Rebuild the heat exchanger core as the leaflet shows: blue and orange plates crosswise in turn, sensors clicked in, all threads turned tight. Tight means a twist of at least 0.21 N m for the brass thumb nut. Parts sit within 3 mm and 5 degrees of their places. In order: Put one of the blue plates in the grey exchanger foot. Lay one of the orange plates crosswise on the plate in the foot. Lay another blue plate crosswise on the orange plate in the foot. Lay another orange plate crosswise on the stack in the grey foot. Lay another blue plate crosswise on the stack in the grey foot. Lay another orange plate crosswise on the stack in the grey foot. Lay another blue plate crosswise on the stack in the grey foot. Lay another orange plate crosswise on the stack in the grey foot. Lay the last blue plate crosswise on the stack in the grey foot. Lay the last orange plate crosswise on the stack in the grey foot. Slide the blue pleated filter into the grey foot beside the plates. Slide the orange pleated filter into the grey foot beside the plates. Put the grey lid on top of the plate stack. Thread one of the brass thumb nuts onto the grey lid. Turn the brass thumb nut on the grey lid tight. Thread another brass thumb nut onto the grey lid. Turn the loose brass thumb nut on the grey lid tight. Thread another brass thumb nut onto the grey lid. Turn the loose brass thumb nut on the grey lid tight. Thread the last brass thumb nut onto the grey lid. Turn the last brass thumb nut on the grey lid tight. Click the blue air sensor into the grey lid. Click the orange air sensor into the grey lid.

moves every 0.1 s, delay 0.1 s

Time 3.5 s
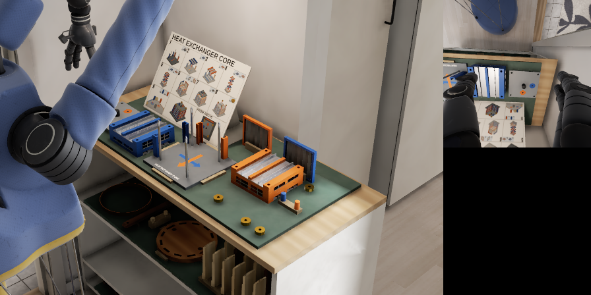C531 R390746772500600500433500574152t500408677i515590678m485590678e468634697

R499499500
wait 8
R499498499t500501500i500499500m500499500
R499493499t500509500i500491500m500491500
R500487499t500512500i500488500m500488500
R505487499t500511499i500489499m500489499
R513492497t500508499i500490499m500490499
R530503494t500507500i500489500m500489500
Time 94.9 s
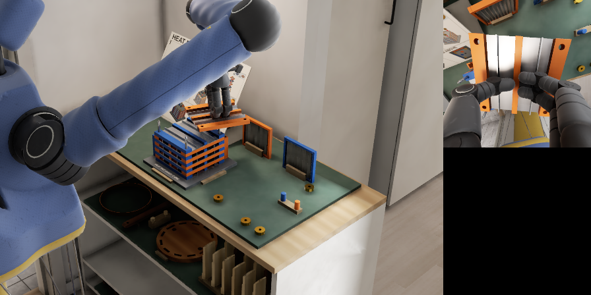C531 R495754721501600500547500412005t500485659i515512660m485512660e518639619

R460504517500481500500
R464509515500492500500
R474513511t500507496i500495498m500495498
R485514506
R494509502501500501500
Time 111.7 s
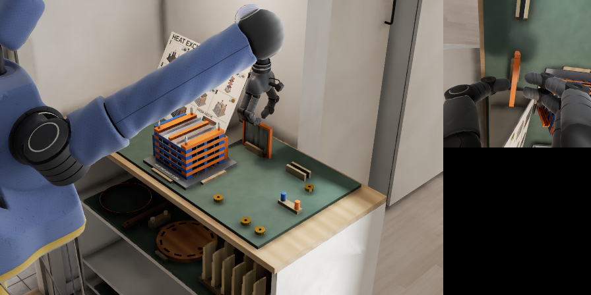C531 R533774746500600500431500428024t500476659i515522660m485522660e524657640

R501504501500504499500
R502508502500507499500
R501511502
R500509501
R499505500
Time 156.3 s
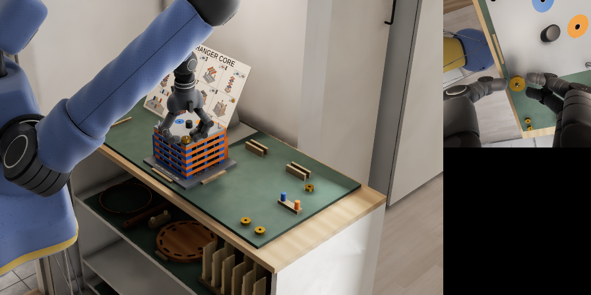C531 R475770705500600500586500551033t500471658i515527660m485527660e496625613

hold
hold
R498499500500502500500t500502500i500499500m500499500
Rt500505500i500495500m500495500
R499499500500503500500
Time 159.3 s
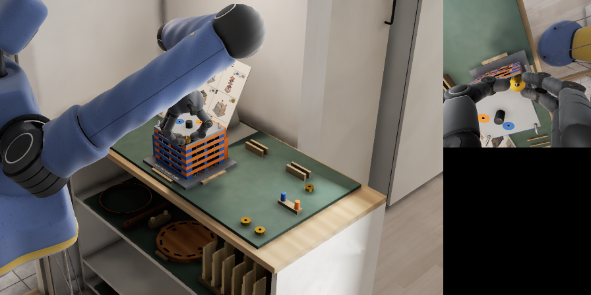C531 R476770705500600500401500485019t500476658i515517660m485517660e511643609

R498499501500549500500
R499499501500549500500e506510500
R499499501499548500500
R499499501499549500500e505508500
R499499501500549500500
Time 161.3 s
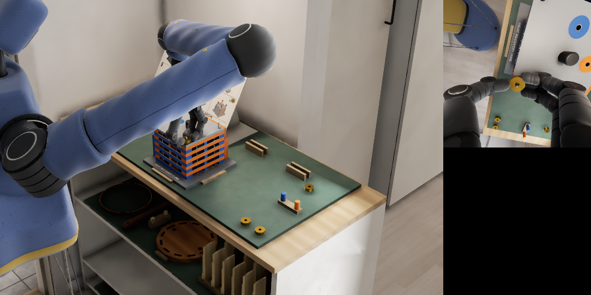C531 R476770705500600500550500586022t500474658i515519660m485518661e517653609

R498498501500467500500t500496500i500503500m500504500
R498498500500457500500t500493500i500508499m500509499e497494498
R499498500500452500500t500497500i500508499
R499498501500452500500t500501500i500506500m500505499e496494499
R499499501500451500500t500502500i500502500
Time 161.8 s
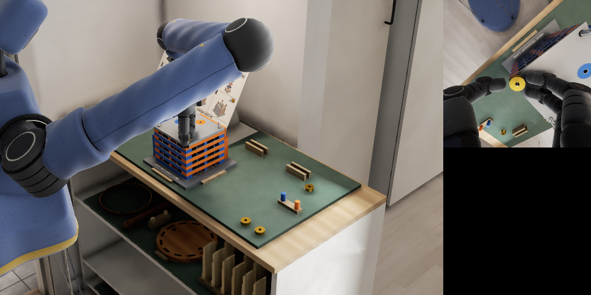C531 R476770705500600500474500597034t500470658i515527660m485527660e515650609

R499499501500451500500t500502500e496493499
R499498501500451500500
R499498501500452499500
R499499501500452500500e496494500
R499499501500452500500
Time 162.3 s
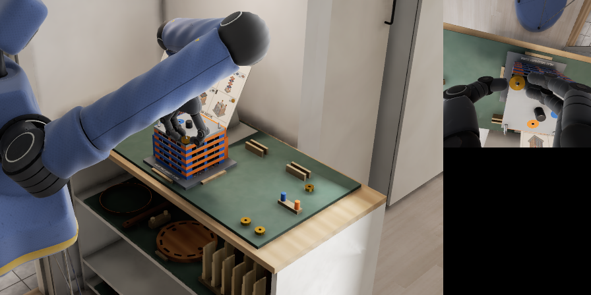C531 R476770705500600500412500548033t500472658i515527660m485527660e513646609

R498499501500451500500
R498499500500451499500e495493500
R499499500500451500500
R498498501500452500500e495492500
R498499501500452500500
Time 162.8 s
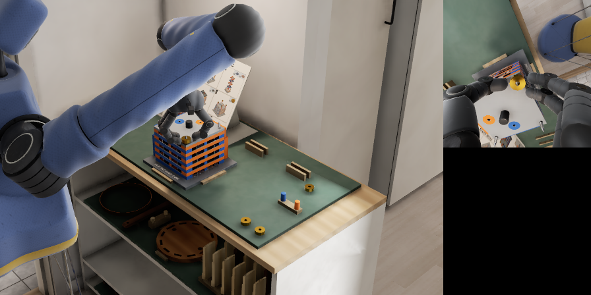C531 R476770705500600500411500454033t500472658i515527660m485527660e510641610

R498499501500451499500e495492501
R498499500500451500500
R498498500500452500500e494492499
R499499500500451500500
R499498501500451499500e494492501
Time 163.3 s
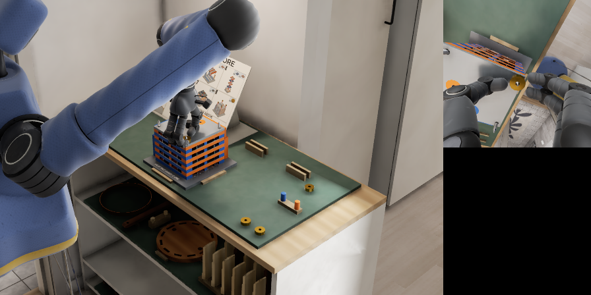C531 R475770705500600500480500402033t500472658i515527660m485527660e507637611

R499498501500452500500
R498499500500451500500e494492500
R498499500500451500500
R498498500500452500500e494492500
R499499500500452500500
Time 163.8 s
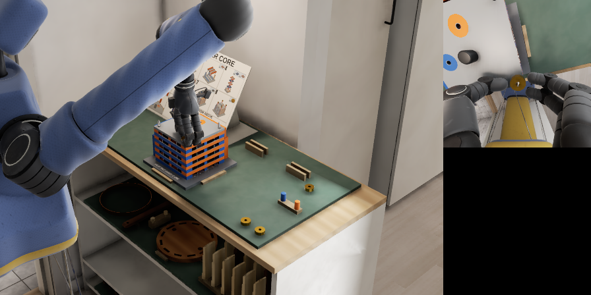C531 R475770705500600500556500417033t500472658i515527660m485527660e503632611

R499499500500451500500e494492501
R499499500500451500500
R499498500500452500500
R498499500500451500500e493493501
R498499500500452500500
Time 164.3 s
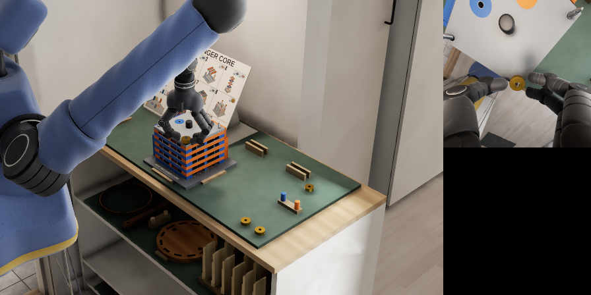C531 R475770705500600500600500500033t500472658i515527660m485527660e499628612

R499500500500451500500e492492502
R499500501500453500500
R499500501500467500500
hold
R499499500
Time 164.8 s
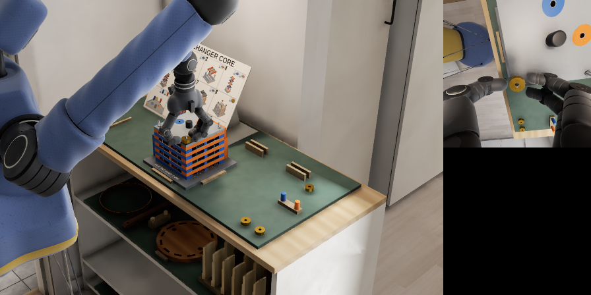C531 R475770705500600500584500554033t500472658i515527660m485527660e496624613

R499499500500500499500
hold
Rt500502500i500498500m500498500
R498499500500501500500t500505500i500495500m500495500
R498499500500502500500
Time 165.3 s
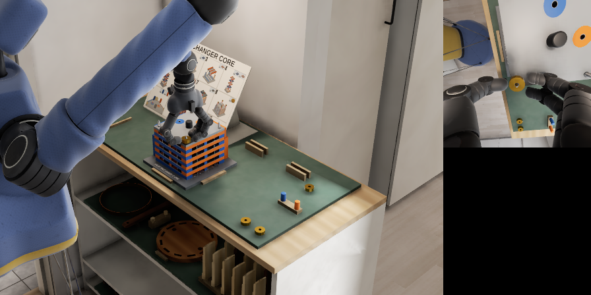C531 R475770705500600500585500553030t500473658i515525660m485525660e496624614

R499499500500503500500i500495500m500495500
R499499501500503500500t500498500i500495500m500495500
R499499501500503500500i500495500m500495500
R499499501500504500500i500495500m500495500
R498499500500510500500i500495500m500499500
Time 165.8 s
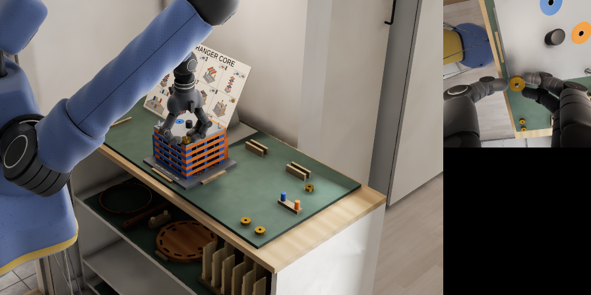C531 R476770705500600500588500548023t500473659i515518660m485519660e496625613

R498499500500517500500t500502500i500499500
R498499500500529500500t500506498i500497498m500496498e505505498
R498499500500541500500t500510496i500495496m500493496
R498499500500547500500t500511495i500493496m500491496
R498499500500549500500i500492496e510510497
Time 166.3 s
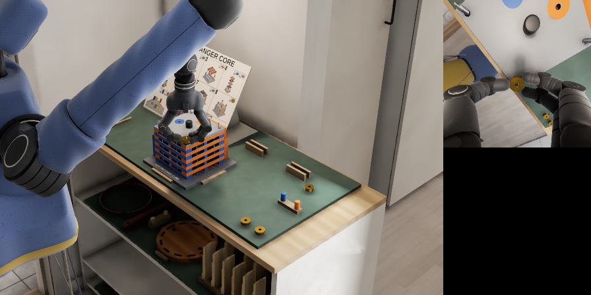C531 R476770705500600500600500492020t500476658i515518660m485519660e499628612

R498499500500549500500t500510496i500491496m500489496
R498499501500549500500e509510498
R498499501500549500500
R498499501500549500500e509511497
R498500501501549500500
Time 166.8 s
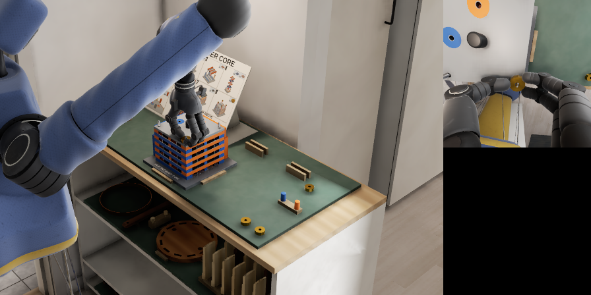C531 R476770705500600500549500413020t500477658i515518661m485519661e503632611

R498500501501549500500e508510497
R498500501500549500500
R498500502500549500500
R498499502500549500500e509512498
R498500502501549499500
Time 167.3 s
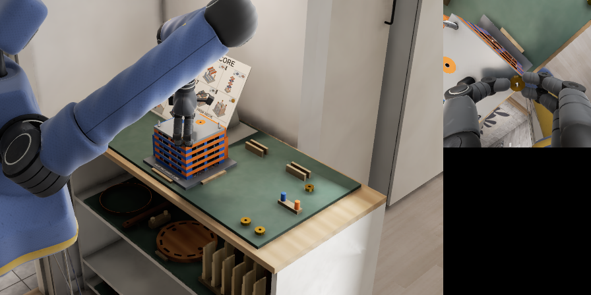C531 R476770705500600500463500407020t500477658i515518661m485519661e507637611

R498500502500549499500e508510498
R498499502500550500500
R498499502501550500500e507510497
R498499502501549500500
R498499502500549500500e506509498
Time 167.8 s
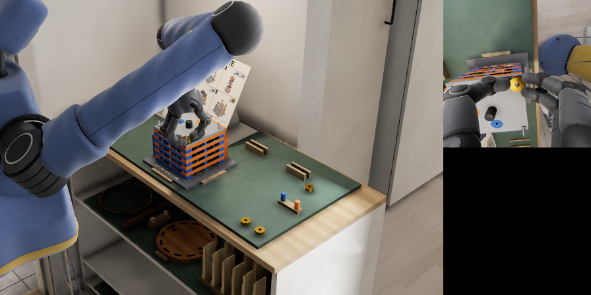C531 R476770705500600500407500463019t500477658i515518660m485518661e510642610

R499499502500549500500
R499499502500549500500e507510499
R499499502500549500500
R499499502501550500500e506510498
R499499502501550499500
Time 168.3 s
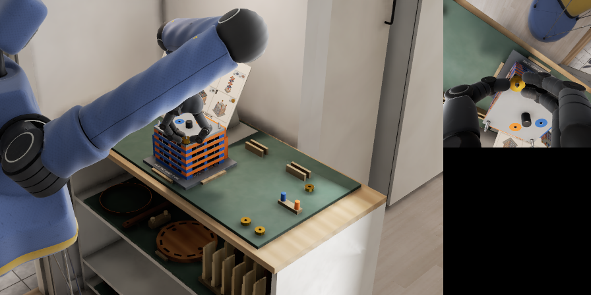C531 R475770705500600500418500557019t500477658i515517660m485518661e513646609

R500499502500550499500e506509498
R500499502500549500500m500490494
R501499502500541500500e505508497
R501499502500523500500
hold
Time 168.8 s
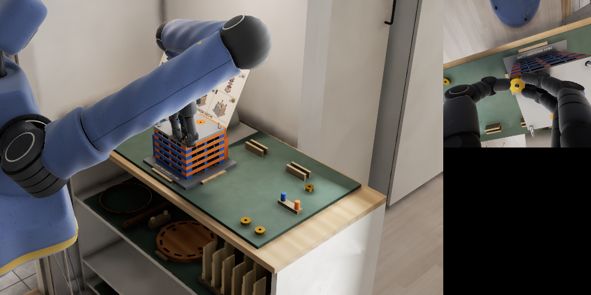C531 R475770705500600500468501595018t500477658i515515660m485519661e515649610

hold
R502499501501520500500
R502499501501538500500t500513494i500490494m500485492e505508496
R502499501500532500500t500516492i500488492m500483490
R501499501500513499500
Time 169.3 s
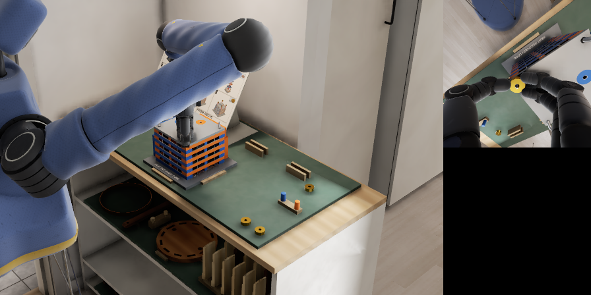C531 R475770705500600500502500600017t500477657i515515660m485519661e516651610

hold
hold
R501498500500521500500
R501498500500539500500e505508496
R501498500501532500500
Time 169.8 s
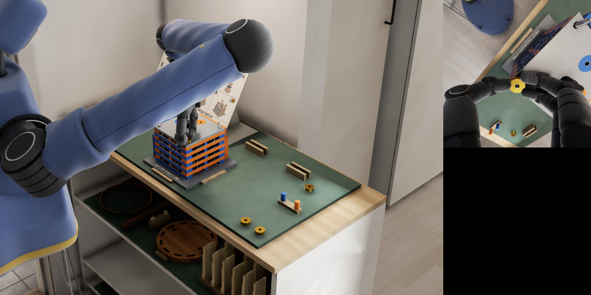C531 R475770705500600500537501593017t500478657i515515660m485519660e517652610

R501498500501514499500
hold
hold
R501498500500498500500t500512495i500490494m500485492
R501498499500495500500t500505498i500496498m500494497
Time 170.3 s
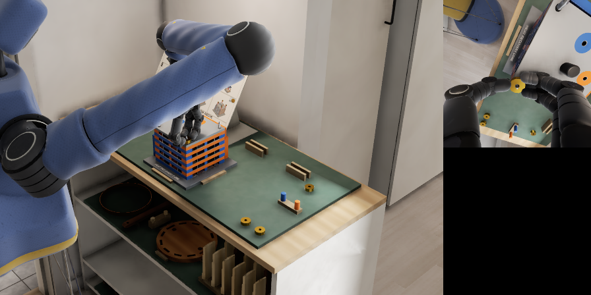C531 R475770705500600500539500592017t500478657i515515660m485519660e517653610

R501498499500488499500t500499500i500501500m500501500
R501498500500480499500t500498500i500502500m500502500e499496497
R501497500500467500500t500497500i500503500m500503500
R500497500500456500500t500496500i500504500m500504500e497493497
R499498501500450500500t500493500i500510499m500507499
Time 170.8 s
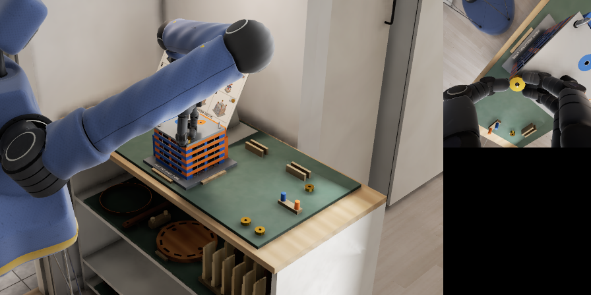C531 R476770705500600500496500600024t500474658i515519661m485522661e516650609

R499499501500449499500t500496501i500511499e496492499
R499499501500450500500t500499501i500507500m500503500
R498498501500449500500i500502500m500501500e496493498
R499498500500450500500i500499500
R499499500500450499500e495492499
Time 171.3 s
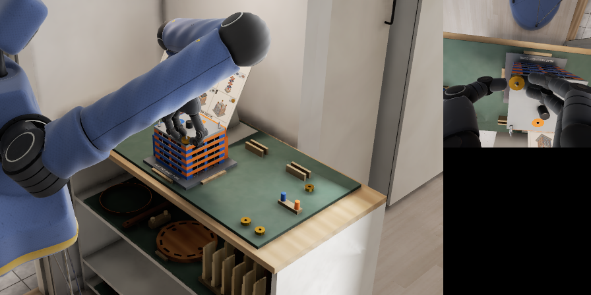C531 R476770705500600500413500549034t500471659i515528660m485527660e513646609

R498499501500450500500
R498499501500450500500e495493500
R499500501500450500500
R498500501500453500500
R498500500500470500500e497496501
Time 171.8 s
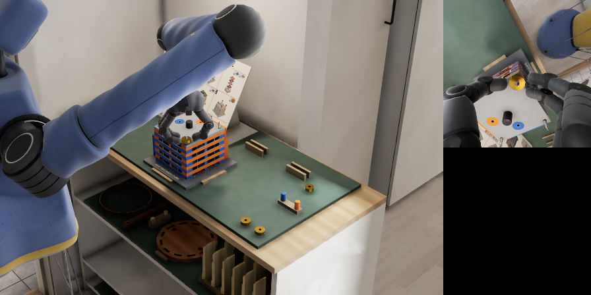C531 R476770705500600500404500471034t500471659i515527660m485527660e511642610

R499500500500489499500
hold
hold
Rt500504500i500496500m500496500
R498498501500500500500t500505500i500495500m500495500
Ri500495500m500495500
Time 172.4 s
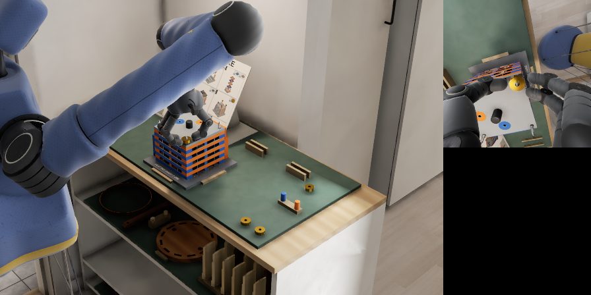C531 R476770705500600500408500461030t500473659i515526660m485526660e510641610

Rt500499500i500495500m500495500
R499499500t500498500i500495500m500495500
Ri500495500m500495500
Ri500495500m500495500
Ri500501500m500495500
